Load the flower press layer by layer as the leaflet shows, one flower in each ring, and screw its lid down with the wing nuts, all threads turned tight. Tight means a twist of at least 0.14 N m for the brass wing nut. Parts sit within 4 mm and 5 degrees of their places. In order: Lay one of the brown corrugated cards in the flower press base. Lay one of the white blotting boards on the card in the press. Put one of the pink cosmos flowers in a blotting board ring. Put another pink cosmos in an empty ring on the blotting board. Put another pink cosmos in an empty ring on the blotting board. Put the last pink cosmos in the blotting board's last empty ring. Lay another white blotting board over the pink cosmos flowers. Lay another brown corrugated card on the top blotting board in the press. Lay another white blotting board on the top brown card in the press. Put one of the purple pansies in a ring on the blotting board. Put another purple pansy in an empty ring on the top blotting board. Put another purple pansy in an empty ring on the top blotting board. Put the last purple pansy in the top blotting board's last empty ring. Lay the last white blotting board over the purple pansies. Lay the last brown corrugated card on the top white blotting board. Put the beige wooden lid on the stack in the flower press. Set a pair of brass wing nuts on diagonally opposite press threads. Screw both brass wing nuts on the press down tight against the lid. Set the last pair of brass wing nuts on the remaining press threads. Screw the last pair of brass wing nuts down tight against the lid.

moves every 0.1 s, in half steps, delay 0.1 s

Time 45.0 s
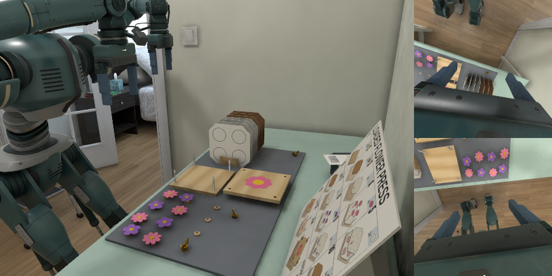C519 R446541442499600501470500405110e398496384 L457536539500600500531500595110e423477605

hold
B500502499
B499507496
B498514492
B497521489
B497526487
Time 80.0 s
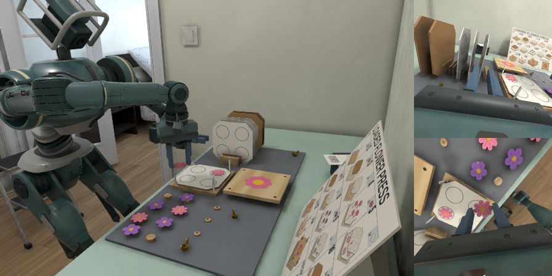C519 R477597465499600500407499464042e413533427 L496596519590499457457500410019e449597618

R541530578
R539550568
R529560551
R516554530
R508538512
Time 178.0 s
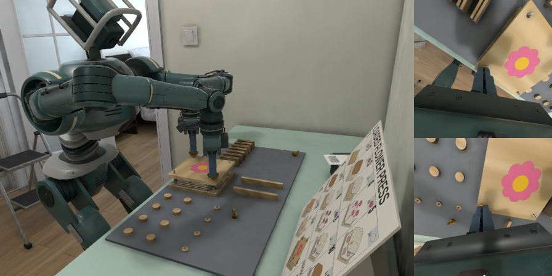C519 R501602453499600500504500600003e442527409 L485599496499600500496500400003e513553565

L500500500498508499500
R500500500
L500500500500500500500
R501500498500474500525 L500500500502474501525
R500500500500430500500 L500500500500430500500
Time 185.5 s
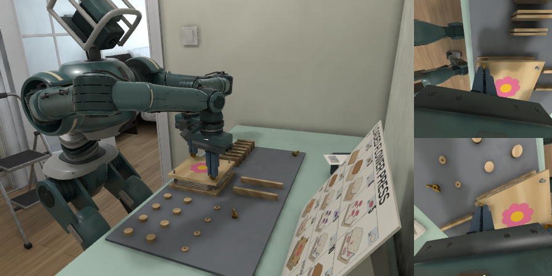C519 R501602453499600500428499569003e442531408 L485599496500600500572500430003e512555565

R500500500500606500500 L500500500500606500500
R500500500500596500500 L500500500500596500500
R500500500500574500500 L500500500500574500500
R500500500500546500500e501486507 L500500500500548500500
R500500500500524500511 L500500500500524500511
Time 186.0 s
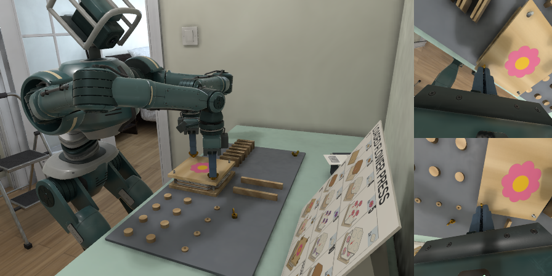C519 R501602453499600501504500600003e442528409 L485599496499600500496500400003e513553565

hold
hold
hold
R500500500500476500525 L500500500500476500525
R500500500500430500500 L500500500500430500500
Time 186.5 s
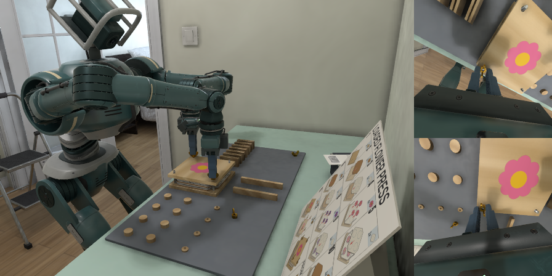C519 R501602453499600500508500600018e442527410 L485599496499600500491500400018e513553565

R500500500500400500500 L500500500500400500500
R500500500500392500500 L500500500500392500500e500498500
R500500500500390500500 L500500500500390500500
R500500500500390500500 L500500500500390500500
R500500500500390500500 L500500500500390500500
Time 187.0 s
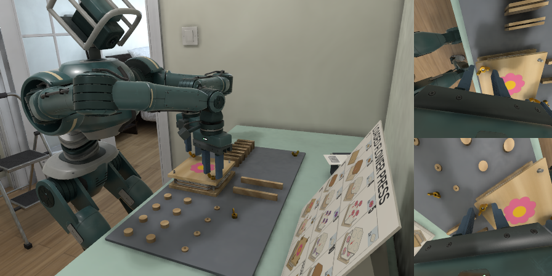C519 R501602453499600500424499565039e442530408 L485599496500600500575500434039e513554565

R500500500500390500500e499506497 L500500500500390500500
R501502498500390500500 L500502500500390500500e500500500
R500500500500390500500 L500502500500388500500
R500500500500390500500 L500500500500390500500
R500500500500390500500 L500500500500390500500
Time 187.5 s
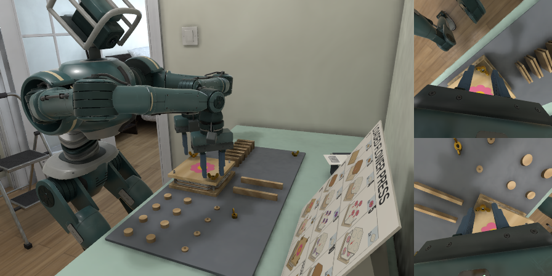C519 R501602453500600500405500468039e442533407 L485600496500600500595500532039e512555565

R500500500500414500500 L500500500500414500500e501498503
R500500500500458500500 L500500500500458500500
hold
hold
R500500500500500500487 L500500500499502502487
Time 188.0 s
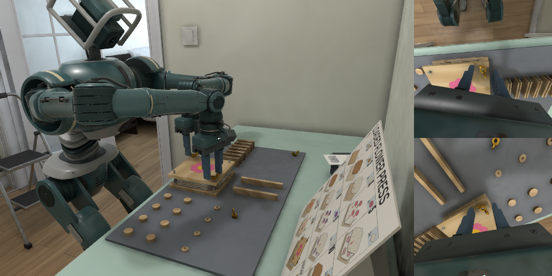C519 R501602453500600500433500426039e442535407 L485600496500600500568500574039e512555565

hold
L500500500500500500500
hold
R500500500500526500474 L500500500500524500474
R500500500500570500500 L500500500500570500500
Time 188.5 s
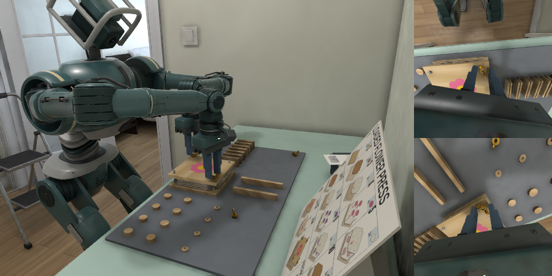C519 R501602453500600500431500428022e442535407 L485599496500600500570500572022e512555565

R500500500500600500500e502488505 L500500500500600500500
R500500500500608500500 L500500500500608500500
R500500500500612500500 L500500500500610500500
R500500500500610500500 L500500500500610500500
R500500500500610500500e500486504 L500500500500612500500
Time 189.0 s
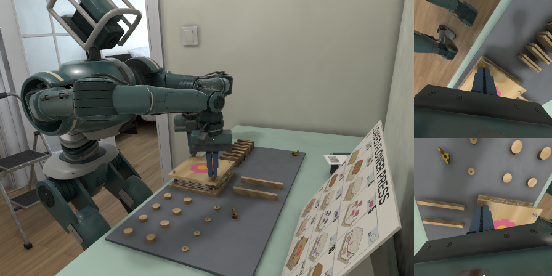C519 R501602453499600500401499514003e442533408 L485600496499600500599501486003e512555565

R500500500500612500500 L500500500500612500500
R500500500500610500500 L500500500498610499500
R500500500500610500500 L500500500498610499500
R500500500498606499500 L500500500500606500500e500492500
R500500500498596499500 L500500500500596500500
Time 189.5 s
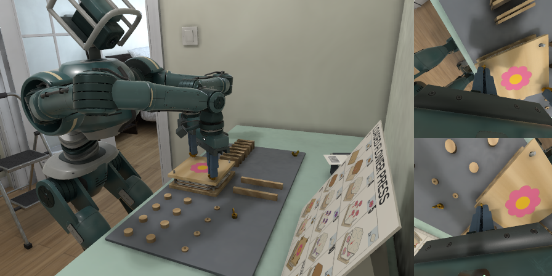C519 R501602453499600500462499592003e442530408 L485600496499600500538500407003e512555565

R500500500500576500500 L500500500500576500500
R500500500500548500500 L500500500500548500500
R500500500500524500500 L500500500500524500500
hold
hold
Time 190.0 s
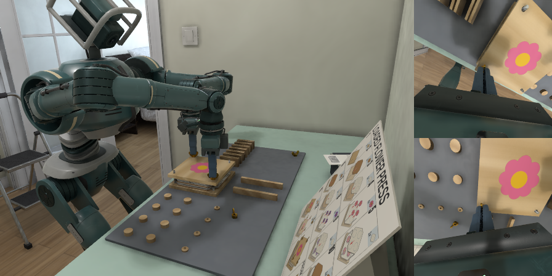C519 R501602453499600500511500599003e442528409 L485600496499600500489500401003e512553565

R500500500500500500511 L500500500500500500511
hold
hold
hold
hold
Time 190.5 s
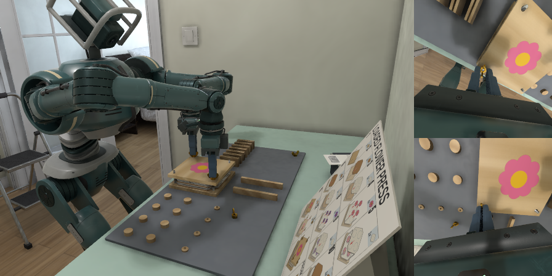C519 R501602453499600500511500599003e442528409 L485600496499600500488500401014e512553565

hold
R500500500500492500525 L500500500500492500525
R500500500500452500500 L500500500500454500500
R500500500500412500500e500504500 L500500500500412500500
R500500500500394500500 L500500500500392500500e501498503
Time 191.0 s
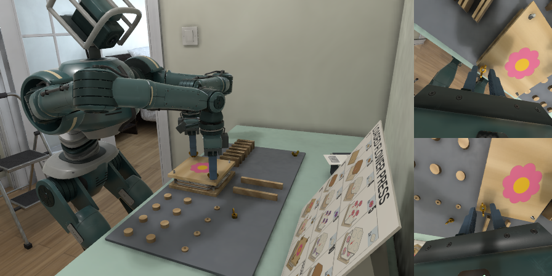C519 R501602453499600500487500599036e442528409 L485600496499600500512500401030e512554565

R502500501500390500500 L500500500500390500500
R500500500500388500500 L500498500500390500500
R500500500500390500500 L500500500500390500500
R500500500500390500500 L500500500500388500500
R500500500500390500500 L500500500500390500500e500502500
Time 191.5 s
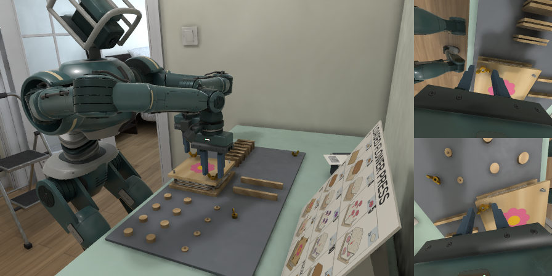C519 R501602453500600500408500539039e442531408 L485599496500600500592500461039e512554565

R500502500500390500500 L500500500500390500500
R500500500500390500500 L500500500500388500500
R500500500499390502500e500504500 L500500500500390500500e500502500
R500500500499398502500 L500500500500398500500
R500500500500436500500 L500500500499436502500
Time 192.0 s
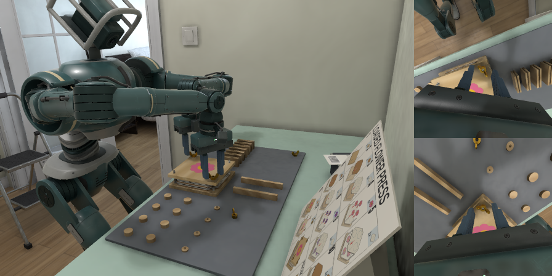C519 R501602453500600500420500440039e442534407 L485599496500600500581500559039e512555565

hold
R500500500500496500500
R500500500500500500487 L500500500500500500487
hold
hold
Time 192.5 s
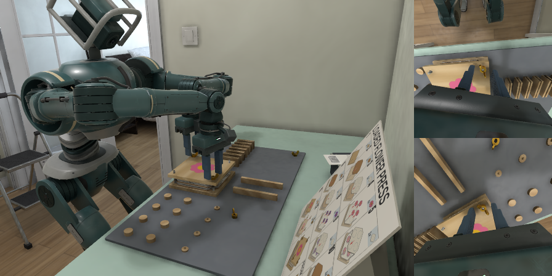C519 R501602453500600500432500426032e442535407 L485599496500600500568501573033e512556565

hold
R500500500500508500474 L500500500500508500474
R500500500500546500500 L500500500500546500500
R500500500500588500500 L500500500500588500500
R499500502500606500500e502486505 L500500500501608498500
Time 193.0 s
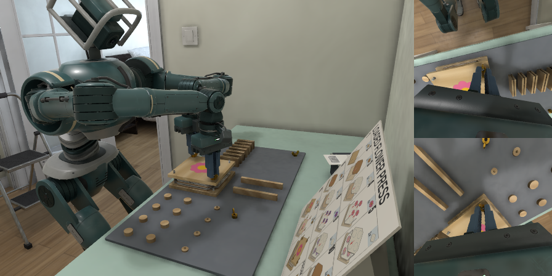C519 R501602453500600500417500445005e442535407 L485599496499600500584501555005e512556565

R500500500500610500500 L500500500501610498500
R499500502500612500500 L500500500500610500500
R500500500500610500500 L500500500500610500500e501492503
R501500503500610500500 L500500500500612500500
R501500503500610500500 L500500500500612500500
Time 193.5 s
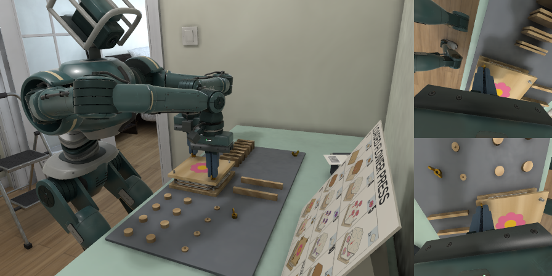C519 R501602453499600500410499544003e442532408 L485600496500600500590500456003e512554565

R502500501501610498500 L500500500500610500500
R500500500501610498500e501482507 L500500500500608500500
R500500500500600500500 L500500500500600500500
R502500501500586500500 L500500500500588500500
R502500501500562500500 L500500500500562500500
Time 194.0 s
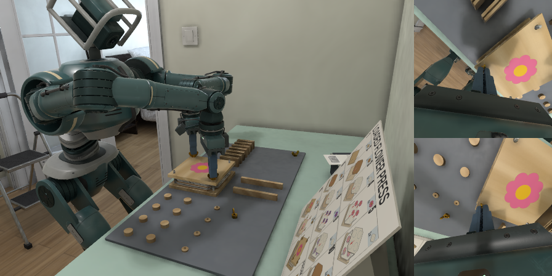C519 R501602453499600500487499599003e442528409 L485600496499600500512500401003e513554565

R502500501498536499511 L500500500500534500511
L500500500500514500500
R500500500500504500500
hold
R498500499500492500525 L500500500500492500525
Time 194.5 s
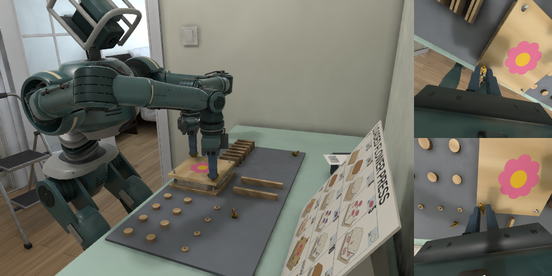C519 R501602453499600500511500599014e442527410 L485600496500600500489500401014e513554565

R500500500500452500500 L500500500500454500500e501496503
R500500500500412500500 L500500500500412500500
R500500500500394500500 L500500500500394500500
R500500500500390500500 L500500500500390500500
R500500500500388500500 L500500500500388500500
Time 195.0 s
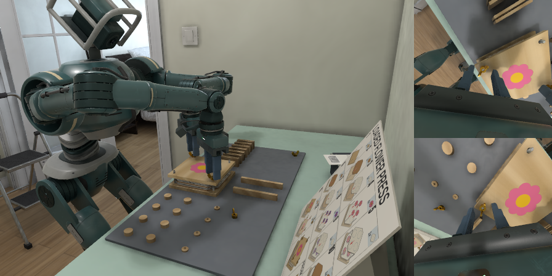C519 R501602453500600500448500585039e442530409 L485600496499600500551500414039e512554565

R500500500500390500500e499506497 L500500500500390500500e500498500
R500500500500390500500 L500500500500390500500
R500500500500390500500 L500500500500390500500
R500502500499390502500 L500502500500390500500
R500500500499390502500 L500500500500390500500
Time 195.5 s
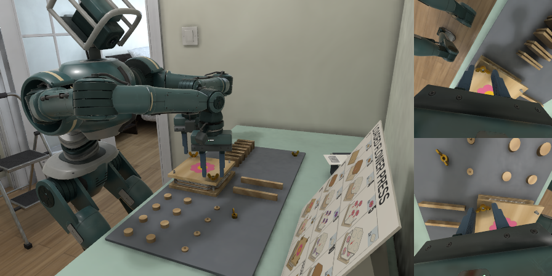C519 R501602453500600500400500498039e442533408 L485600496500600500600500502039e512555565

R500500500500390500500e499504497 L500500500500390500500e500500500
R501500498500398500500 L500500500500398500500
R500500500500436500500 L500500500500436500500
hold
R500500500500496500500 L500500500500496500500
